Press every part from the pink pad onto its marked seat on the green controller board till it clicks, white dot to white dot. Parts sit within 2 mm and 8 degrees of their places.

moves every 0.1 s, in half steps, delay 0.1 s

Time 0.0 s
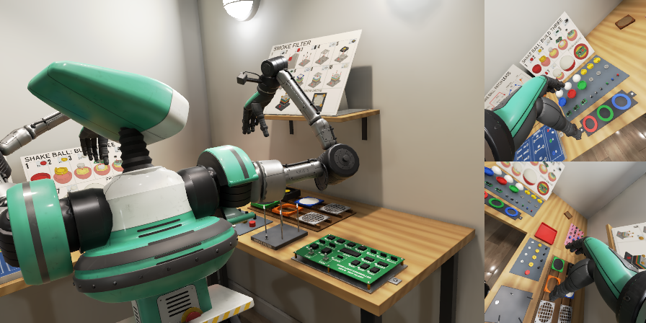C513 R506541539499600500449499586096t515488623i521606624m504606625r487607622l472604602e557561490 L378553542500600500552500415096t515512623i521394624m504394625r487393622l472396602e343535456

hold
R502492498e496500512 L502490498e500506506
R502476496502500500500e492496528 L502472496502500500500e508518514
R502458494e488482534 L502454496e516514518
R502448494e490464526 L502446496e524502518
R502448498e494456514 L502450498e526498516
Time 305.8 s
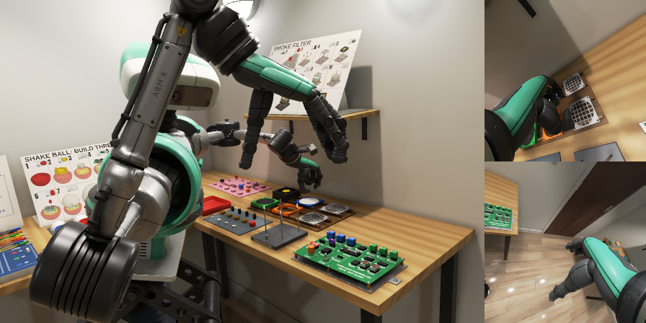C513 R512526367501600500600499506096t515488623i521606624m504606625r487607622l472604602e451549343 L545594543507600502432506427015t517474606i517431608m506457574r490459566l479461559e471547595

L437502620502476500500
L437506620500478500500
L435508618500480498500
L432512616500480498500
L426516612500480498500e376490483
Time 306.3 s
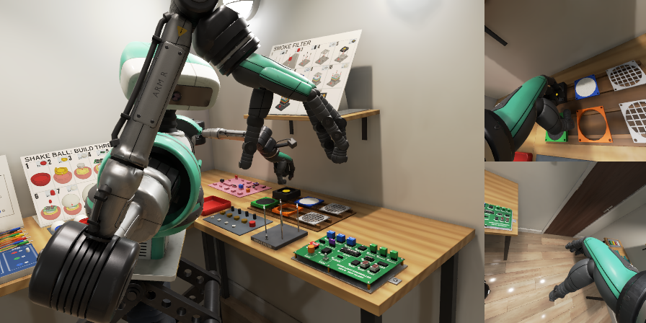C513 R511526367501600500600499506096t515488623i521606624m504606625r487607622l472604602e451549343 L528595576508600503449507414015t517474606i517431608m506457574r490459566l479461559e436544600

L420518606500482498500e376492471
L416518602500482498500e386490462
L412518596500482498500e394488454
L410518592498480498500e406488450
L412516590498476498500e422488452
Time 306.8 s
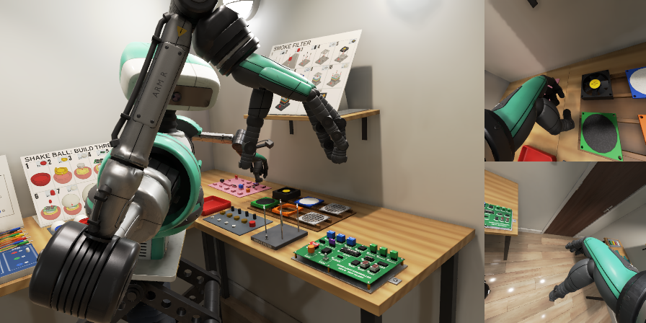C513 R511526367501600500600499506096t515488623i521606624m504606625r487607622l472604602e451549343 L505600605509600504465507407015t517474606i517431608m506457574r490459566l479461559e405541590

L416514588498470498500e444492460
L426508592498464498500e466498474
L438506598500460496500e484502488
L460504604500454496500e514506512
L484506606498450498500e542512534
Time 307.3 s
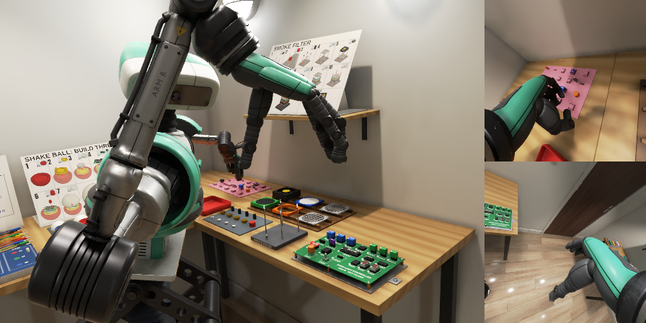C513 R511526367501600500600499506096t515488623i521606624m504606625r487607622l472604602e451549343 L485603631511599505497505400015t517474606i517431608m506457574r490459566l479461559e398541585

L518508606498446498500
L550508602500444498500
L580510584500442498500
L594514562500444498500
L572534534502464498500
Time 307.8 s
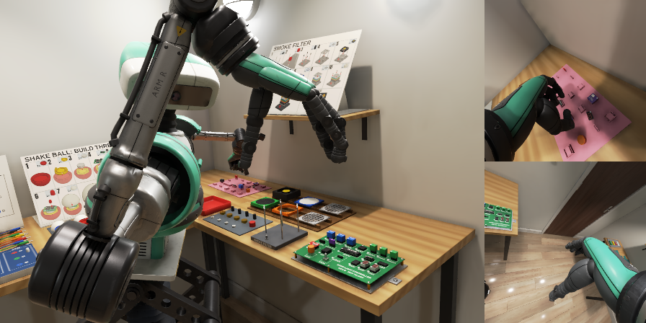C513 R511526367501600500600499506096t515488623i521606624m504606625r487607622l472604602e451549343 L493605656510599507542502409015t517474606i517431608m506457574r490459566l479461559e420544597

L534554512504486498500
L510550502504496498500
L502532500
L502516498
hold
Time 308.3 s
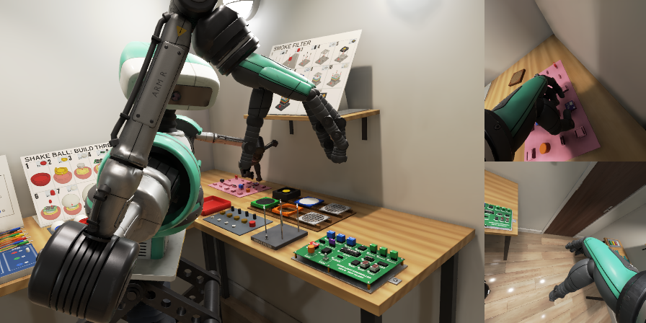C513 R511526367501600500600499506096t515488623i521606624m504606625r487607622l472604602e451549343 L503616660510599511557503418015t517474606i517431608m506457574r490459566l479461559e437546600

hold
hold
hold
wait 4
L500504502
L500508504502500500500
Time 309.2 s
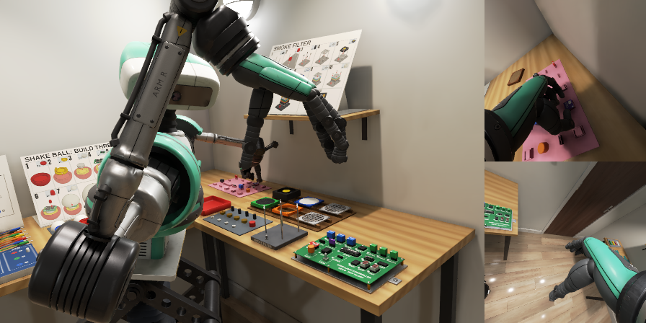C513 R511526367501600500600499506096t515488623i521606624m504606625r487607622l472604602e451549343 L503617660511599511556503418015t517474606i517431608m506457574r490459566l479461559e437546600

L502508504
L502504502
L500506500
L500508500
L500508500
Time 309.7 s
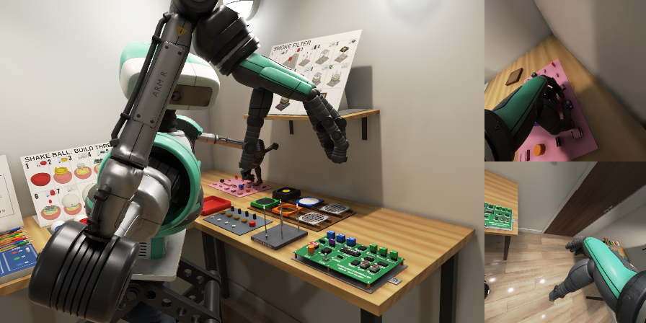C513 R511526367501600500600499506096t515488623i521606624m504606625r487607622l472604602e451549343 L503619661510599512556504418015t517474606i517431608m506457574r490459566l479461559e438546600

hold
hold
Lt501498500i500503500
L500500500t501495500i501505500
Li500505500
Li500505500
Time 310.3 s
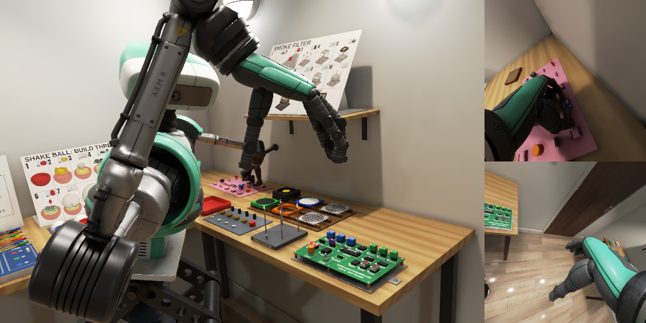C513 R511526367501600500600499506096t515488623i521606624m504606625r487607622l472604602e451549343 L503620661510599512556504418009t518470606i518435608m506457574r490459566l479461559e439546600

Li501505500
Lt500504500i501505500
Lt500501500i500501500
Lt500498499i500502498m500500498r500500499l500500499
Lt500496499i500502498m500500497r500500497l500500497
